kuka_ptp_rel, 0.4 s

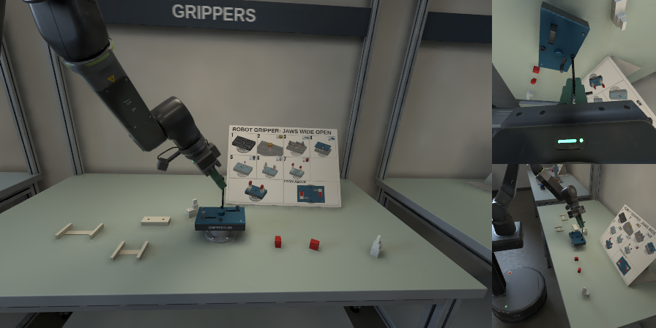R joints 8 38 101 -54 32 97, 577 -208 143, 27 -47 -84, 87 50 0, 5. Torso joints 497. Base. Camera -1 -278 396, 95 0 -32, 1 -100 4

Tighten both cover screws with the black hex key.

PTP_REL {A1 0.05, A2 -0.09, A3 0.38, A4 -0.39, A5 -0.20, A6 0.41}
GRIP(0.0)
